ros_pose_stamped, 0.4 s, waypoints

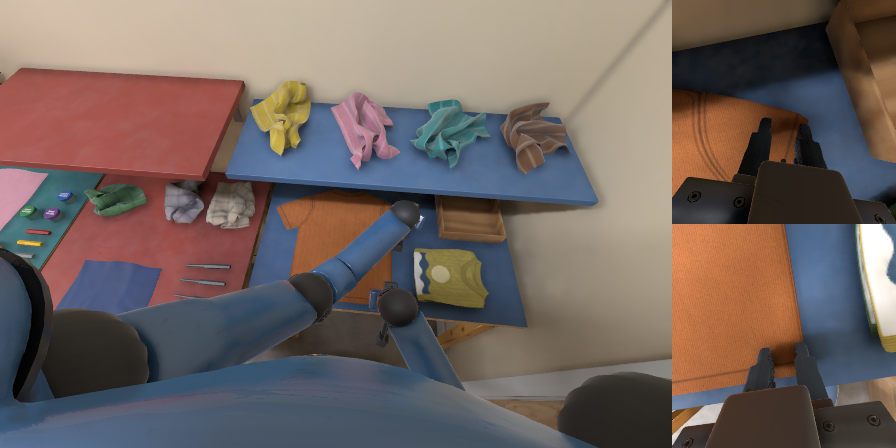R 345 -101 818, 37 0 -93, 0 -100 0, 25. L 612 -173 827, 52 -24 -82, -42 -91 0, 28. Base. Camera 98 7 1601, 51 6 -86, 11 -99 0
right_pose: {position: {x: 0.3451, y: -0.1009, z: 0.8185}, orientation: {x: 0.982, y: 0.002, z: 0.190, w: 0.001}}
right_gripper: {position: 0.0254}
left_pose: {position: {x: 0.6116, y: -0.1734, z: 0.8269}, orientation: {x: 0.931, y: -0.205, z: 0.294, w: 0.064}}
left_gripper: {position: 0.0278}
base: {forward: 0.0000, left: 0.0000, turn_left: 0.000}

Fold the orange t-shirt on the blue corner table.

right_pose: {position: {x: 0.3450, y: -0.0962, z: 0.8160}, orientation: {x: 0.982, y: 0.003, z: 0.186, w: 0.001}}
right_gripper: {position: 0.0143}
left_pose: {position: {x: 0.6134, y: -0.1698, z: 0.8248}, orientation: {x: 0.932, y: -0.200, z: 0.294, w: 0.063}}
left_gripper: {position: 0.0148}
